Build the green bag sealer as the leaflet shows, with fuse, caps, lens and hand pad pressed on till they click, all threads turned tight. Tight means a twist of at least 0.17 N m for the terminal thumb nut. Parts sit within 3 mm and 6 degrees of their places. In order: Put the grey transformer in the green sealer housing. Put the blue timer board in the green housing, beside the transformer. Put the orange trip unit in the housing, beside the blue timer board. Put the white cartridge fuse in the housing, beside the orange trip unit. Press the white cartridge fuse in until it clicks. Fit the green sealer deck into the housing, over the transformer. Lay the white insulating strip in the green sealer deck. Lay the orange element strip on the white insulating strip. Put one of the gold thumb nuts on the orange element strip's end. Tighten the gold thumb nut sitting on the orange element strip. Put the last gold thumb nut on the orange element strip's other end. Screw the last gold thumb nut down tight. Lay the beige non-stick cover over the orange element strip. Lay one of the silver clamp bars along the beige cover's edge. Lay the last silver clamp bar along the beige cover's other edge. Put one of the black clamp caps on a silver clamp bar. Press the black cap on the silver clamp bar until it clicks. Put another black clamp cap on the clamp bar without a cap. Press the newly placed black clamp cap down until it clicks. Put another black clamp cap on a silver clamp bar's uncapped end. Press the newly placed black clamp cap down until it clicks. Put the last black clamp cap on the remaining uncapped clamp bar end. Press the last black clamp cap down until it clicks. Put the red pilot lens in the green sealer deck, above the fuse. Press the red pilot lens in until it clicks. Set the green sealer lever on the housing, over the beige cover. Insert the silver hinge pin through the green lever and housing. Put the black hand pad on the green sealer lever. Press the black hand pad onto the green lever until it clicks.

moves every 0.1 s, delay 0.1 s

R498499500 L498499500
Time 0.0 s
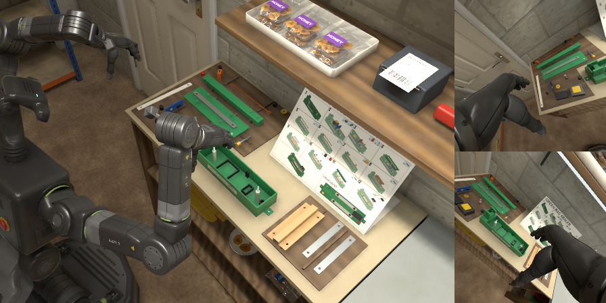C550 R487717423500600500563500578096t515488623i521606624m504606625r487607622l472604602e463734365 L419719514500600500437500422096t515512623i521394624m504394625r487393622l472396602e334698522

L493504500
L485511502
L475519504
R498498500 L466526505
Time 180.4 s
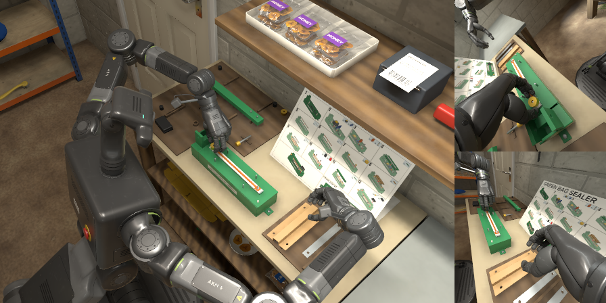C550 R561763411454585523517483597035t515522624i521572625m504572625r488573622l472574609e523742328 L489778484498600503440497580030t515475624i524430625m506430626r491460566l479461559e413724544

L499499500500459500500
L499500499499460500500t499500500e496471488
L498500499499460500500e502479490
L497501497500459500500t504496501i500504500m500504500e513494495
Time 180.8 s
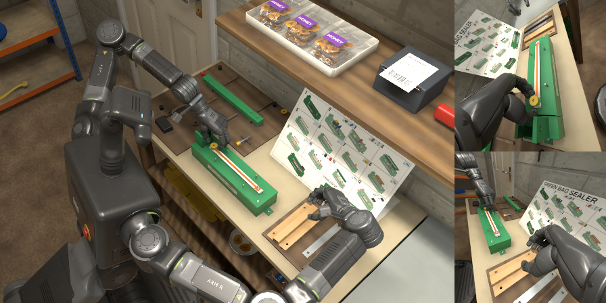C550 R561763411453585523517483597035t515522624i521572625m504572625r488573622l472574609e523742328 L489778484497600501406497535030t509476624i524430625m506430626r491460566l479461559e407712541

L496503497501455500500t507496501i500505500m500505500e526509499
L497502499501452499500t503497501i500505500m500506500e534505495
L500500501500455499500t501495500i500505500m500506500
L500500501500464499500t500499499i500502499m500502499
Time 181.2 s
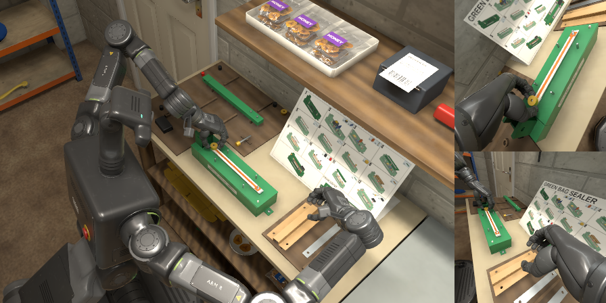C550 R560763411454586523517483597035t515522624i521572625m504572625r488573622l472574609e523742328 L488778483497600499402497482021t515471625i524434626m506434626r491460566l479461559e415711539

L499500501501487500500t501495498i499503499m500503498r500500499l500500499
L498499501500511500500t502488496i499505498m500504498r500500497l500500497
L498499501500531500500t502485495i499507498m500505498l501500497
L499499501500543500500t501486496r500500497e469519517
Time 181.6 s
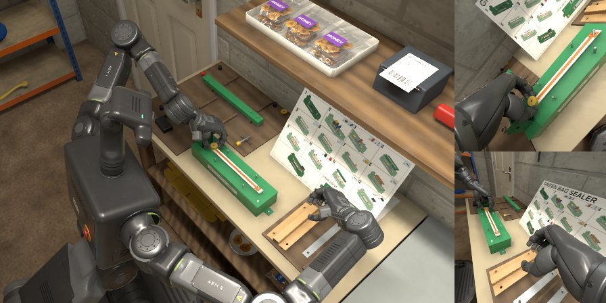C550 R561763411453585523517483597035t515522624i521572625m504572625r488573622l472574609e523742328 L488779483497600499406497466017t516469624i524435625m506437625r491460564l479461557e420710537

L499499500500547500500i499509498m500505498r500500497l501499498
L499499500499546500500l500500498
L499499500499545500500r499500497l500500498
L498499499499543500500t498487496i499509497r499500497l500500498e496514505
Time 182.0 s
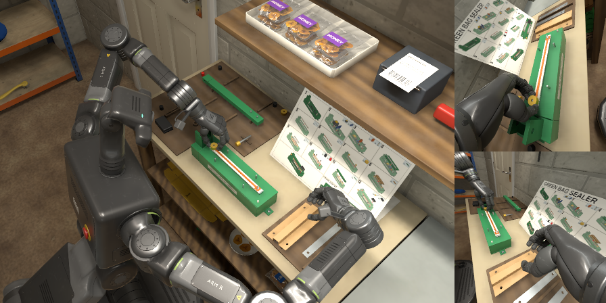C550 R561763411454585523517483597035t515522624i521572625m504572625r488573622l472574609e523742328 L489779484497600501402497520017t517468624i524434626m507437625r491460561l479460555e410718543

L498500497499543500500
L496500495499542500500t497487496i500512497m500501500r500499497l500499498
L495500494499546501500t498490497m499503499
L493500493500552502500t502489496e531519498
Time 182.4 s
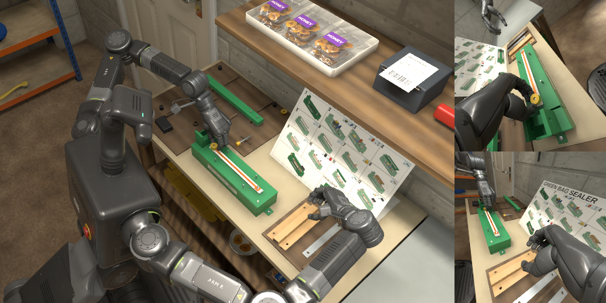C550 R561763412453585523517483597035t515522624i521572625m504572625r488573622l472574609e523742328 L491779485500600503434498575011t514463623i521432626m506441623r490460558l479460552e410724545

L490500492500557503500t503491497r500499499l500499499e538515494
L488501493500561503500i503510497m500501500e545513489
L490501497500561502500r500499499l500499499e549512484
L492501500500561503500t509493499r500499499e549509480
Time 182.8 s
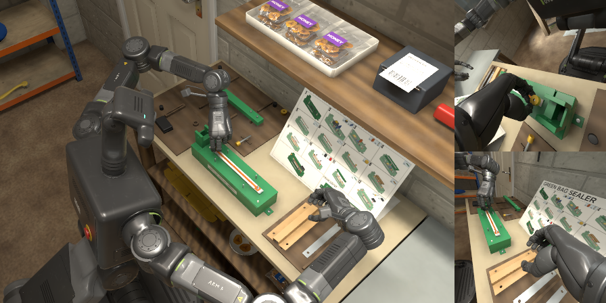C550 R561763410454585523517483597035t515522624i521572625m504572625r488573622l472574609e523742327 L491778483502600504504496600005t506460621i523435626m506444622r490459557l478459551e423730543

L492501502500561503500t510492499i499510498m500502500r500498499e548505476
L493501503500561502500t511491498i499511497e544502474
L494501503501554501500t511493498i499509498m501500500r500499500l500500501e536501476
L495501504502543501500t510501501i499502499m501494502r500502504l500500503e526495480
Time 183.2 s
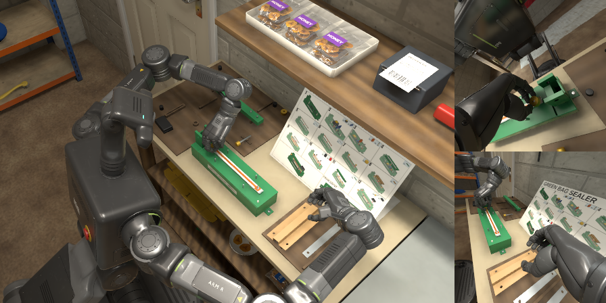C550 R561763411454585523517483597035t515522624i521572625m504572625r488573622l472574609e523742328 L490778482503600501577497564006t505462622i524437626m505445623r490457556l478458551e441732534

Lt510511502i499496499m501488502r500502507l501502506e514489487
L496500505501497501500t510513502i500493500m500487502r500502508l501502507
L497499504500472501500t510512502i500493500m500490501e485495510
L498497502500453501500t507507501m500496501r500501503l500501503e474502519
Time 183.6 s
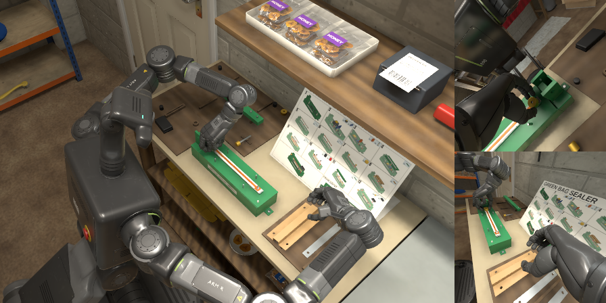C550 R561763411454586523517483597035t515522624i521572625m504572625r488573622l472574609e523742328 L489779483503600501587497548026t514474624i524432625m506433625r490459563l479460557e446730530

L499496500500443500500t501502500i500499500m500499500r500500502
L499497499500441500500t499499500
L499497500500441500500e454495521
L499498500500440500500
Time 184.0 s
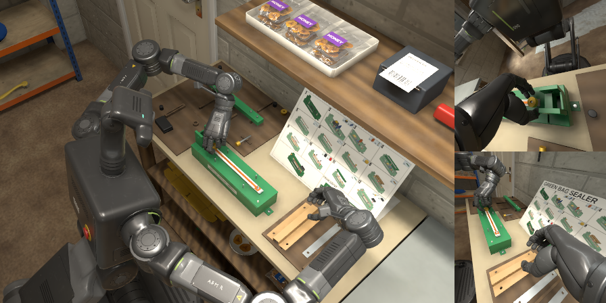C550 R561763411453585523517483597035t515522624i521572625m504572625r488573622l472574609e523742328 L489778484501600503539497592032t516478624i524430625m506430625r490460566l478461559e433730539

L499498500500442499500e454487513
L498499501500443499500
L497500502499447499500e465479502
L497500502499452499500t503504500
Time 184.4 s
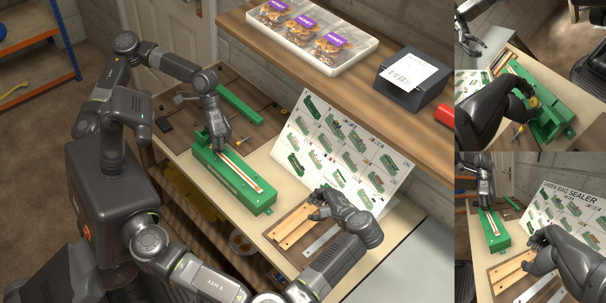C550 R561763411453585523517483597035t515522624i521572625m504572625r488573622l472574609e523742328 L489778483498600503452496588029t514475624i524430625m506430625r490459566l478461559e416725544

L499499500499456499500t500501500
L499498499500459499500
L499499499500459500500
L498500499500460500500
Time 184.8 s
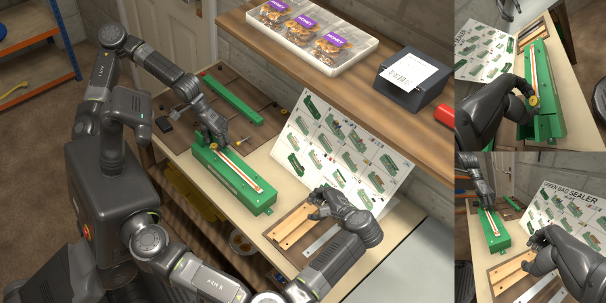C550 R561763411453585523517483597035t515522624i521572625m504572625r488573622l472574609e523742328 L489778484498600502411497545031t512476624i524430625m506430625r490459566l478461559e407716542

L497502498500458500500t505496500i500505500m500505500e515492494
L496503498500454500500t505497501i500510500e527508498
L498502500500452499500t501501500i500505500m500505500e535505494
L500501501500457499500i500500499m500505500
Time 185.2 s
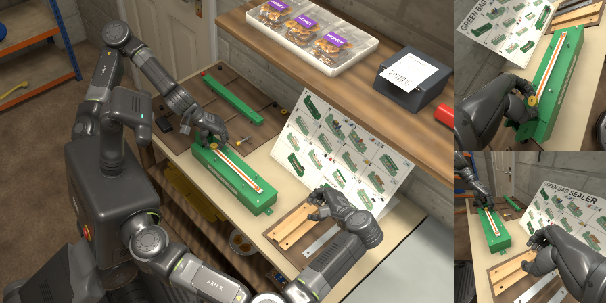C550 R560763411454586523517483597035t515522624i521572625m504572625r488573622l472574609e523742328 L488778483497600499401497487021t515471624i524435626m506435625r490459566l478461559e412712540

L499500501501466500500t501500500i499502499m500501500
L499499500500480500500t501494499i499505499m500502499r500500499
Lt501488498i499508499m500503498r500500497l501499498
L498499501t501485496i499509498m500506497
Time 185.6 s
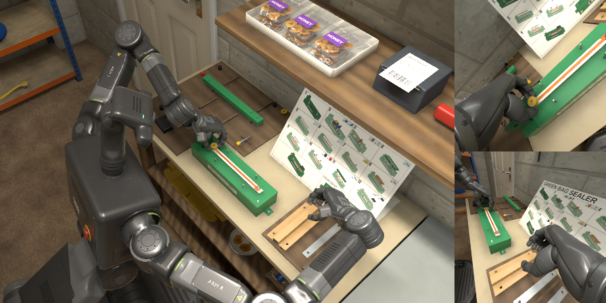C550 R561763411453585523517483597035t515522624i521572625m504572625r488573622l472574609e523742328 L489779483498600499414497449019t515471624i524436625m506437625r490459565l478461559e424709535

Lt501489497i499508498m500504498r500500497l501499497
Lt501488497i499509498m500504499r500500497
L499499500500506500500t501487496i498510497m500505499l500500498
L499499500500517500500t501486496r500500497l500500498
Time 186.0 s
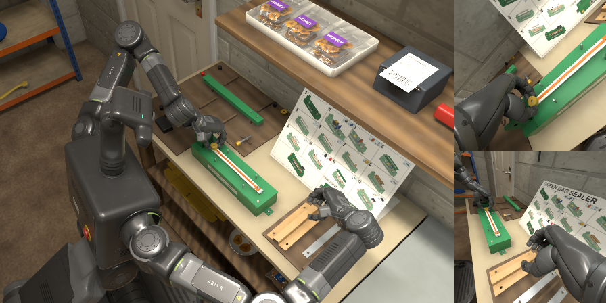C550 R561763411454585523517483597035t515522624i521572625m504572625r488573622l472574609e523742328 L489779483498600498414497450016t515469624i524437626m506438624r490459562l479460556e424709535

L498499501500530500500l500500498e475514515
L498500501500541500500t501489497i499508498m500503499r500500497l500500498e468513515
L498500500500547500500t500490497m500502499l500499498
L498499500500546500500t500489497m500503499r499499498l500499498
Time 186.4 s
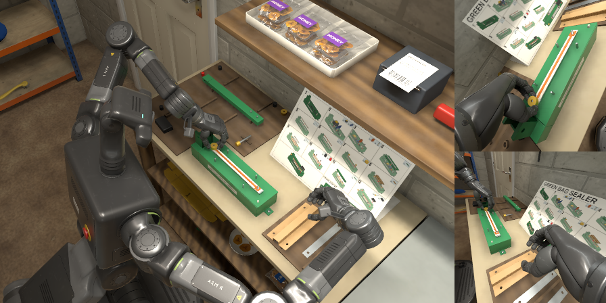C550 R561763411454585523517483597035t515522624i521572625m504572625r488573622l472574609e523742328 L489779484497600500401497484016t516469624i524437626m506438625r491459559l479460554e415713540

L499500500500544500500t500488496i498510497m500505498l500499498e485516509
L498500499499543500500t500487496r500499499
L497500498499543500500t498487496m500503499r500499499l500499499e501514504
L496500496499543501500t498486496i500513496
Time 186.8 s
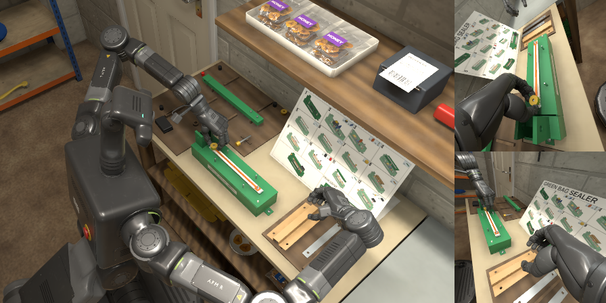C550 R561763411453585523517483597035t515522624i521572625m504572625r488573622l472574609e523742328 L490779485498600502413497550016t517468624i522434626m506441624r490459557l478459551e408720544

L495501495500545501500t498488496m500503499r500499499
L493501494500550502500
L490501493499555503500t502490497e536520496
L488501493499559503500i502512497e542515491
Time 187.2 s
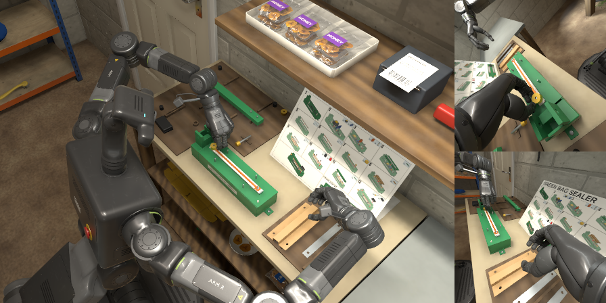C550 R561763411453585523517483597035t515522624i521572625m504572625r488573622l472574609e523742328 L492778485502600504458497591004t514460621i520437625m506444623r490458556l478458551e414727545

L487502495500562503500e547512486
L490502500500563502500r499499500e550509481
L492502502501563502500t510496500e549505477
L493502504501561502500t511497500e545504475
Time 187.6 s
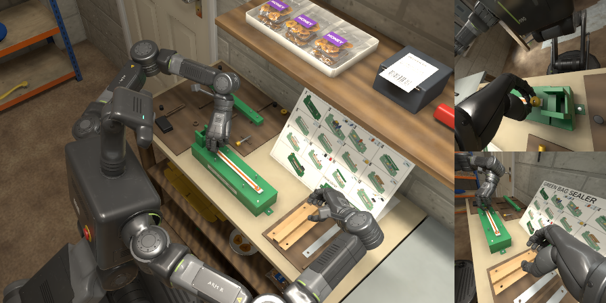C550 R561763410454585523517483597035t515522624i521572625m504572625r488573622l472574609e523742327 L490778482503600502539497592002t505458620i524438626m506444623r490457556l478458551e431731540

L494502505501557502500t511498501i499509498m500500501e539502475
L495502506501547502500t511504502i500504499m500496501r500501502l501501502e530501479
L496501506502530501500t511512503i500496499m500490502r500502506l501503504e518493485
L497501506502504501500t511516504i500492500m500487502r500502508l500502505e503489495
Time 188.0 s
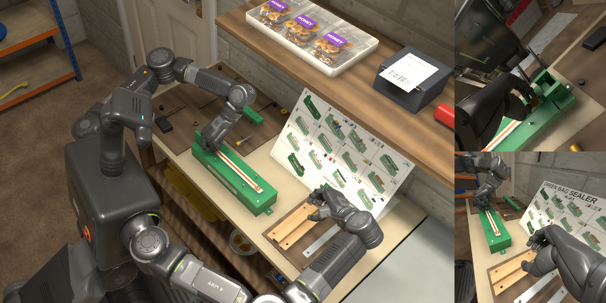C550 R561763411454585523517483597035t515522624i521572625m504572625r488573622l472574609e523742328 L489779482503600500590497544006t504461621i524438626m506442623r490458557l478459552e446732531

L498499505501479501500t512514503i500491500l500501504e489491506
L498497502501458500500t509508501r500501505e478500516
L499496500501446500500t502503500i500498500r500500502l501500502
L499496499500441500500t499499500r500500501e459500524
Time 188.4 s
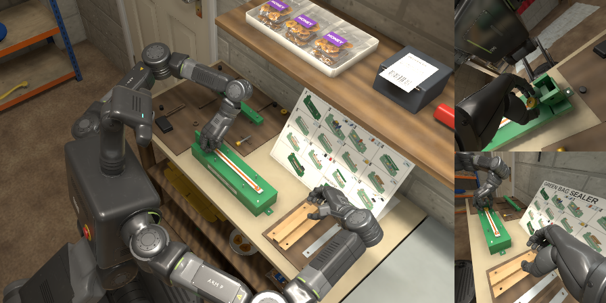C550 R561763412453586523517483597035t515522624i521572625m504572625r488573622l472574609e524742328 L489779484502600503570497572033t517478625i524430625m506430625r490460565l478460557e442729533

L499497500499440500500l500500502e455496522
L499498500499440500500
L499498500500441499500l500500501e453490515
L498499500500443499500
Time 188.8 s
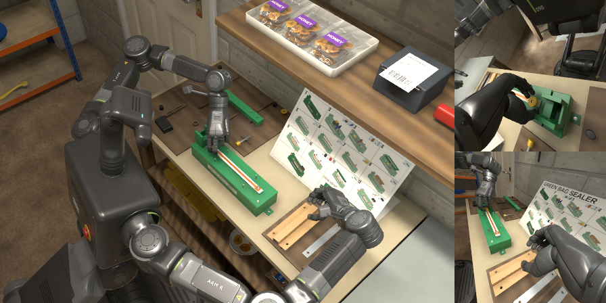C550 R561763411454585523517483597035t515522624i521572625m504572625r488573622l472574609e523742328 L489778484500600503504497600031t515476625i524430625m506430625r490459566l478460559e425729542

L497499501500446499500e462480504
L497500502499451499500t503504500
L499499501499455499500e479472495
L499499500499458500500t500501500
